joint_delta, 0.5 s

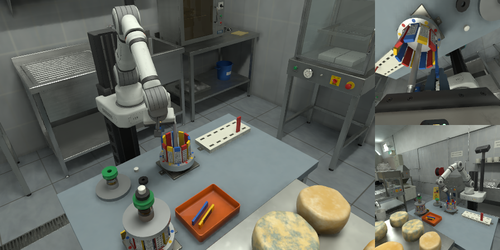R joints 17 35 91 8 84 12, 521 -112 200, -43 28 -86, -54 -84 -1, 7. Torso joints 540. Base. Camera 1273 -574 777, -66 52 -54, 64 77 -4

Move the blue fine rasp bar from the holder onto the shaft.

R500527517501455494493 B500500500
